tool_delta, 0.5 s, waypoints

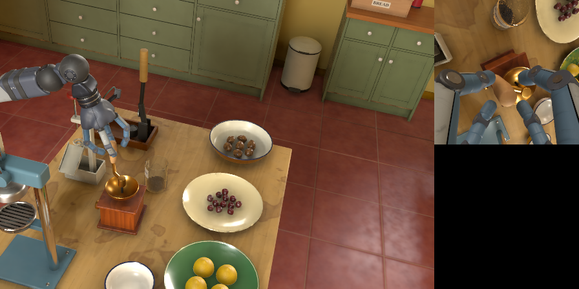R -200 857 1001, 35 94 -4, 24 -13 -96, 45, tips 0 -30 147, 30 0 146, 0 31 146, -31 0 147. Base. Camera 1079, 7 63 77, 99 -11 0

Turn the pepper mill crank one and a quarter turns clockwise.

R497498510500500500499t500502500i499500500m500498500r502500500
